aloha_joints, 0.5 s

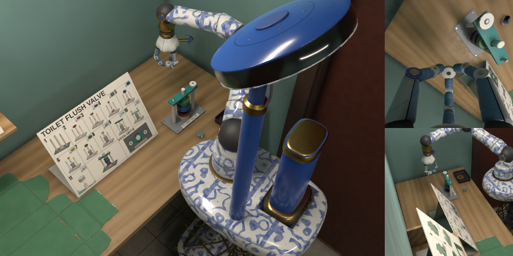R joints 68 65 81 83 -64 85 -91, 532 -240 216, 0 0 -100, -22 98 0, 21, tips 0 -19 146, 16 9 146, -17 10 145. Torso joints 583. Base. Camera -350 789 1472, 37 -50 -78, -80 -60 0
[1.184, 1.134, 1.408, 1.442, -1.119, 1.484, -1.592, 0.15, 0.000, -0.019, 0.146, 0.016, 0.009, 0.146, -0.017, 0.010, 0.145, 0.583, 0.000, 0.000, 0.000]

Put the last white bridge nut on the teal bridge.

[1.183, 1.134, 1.407, 1.440, -1.119, 1.484, -1.592, 0.05, 0.000, -0.007, 0.140, 0.000, 0.000, 0.137, -0.001, 0.001, 0.137, 0.583, -0.071, 0.075, -0.001]
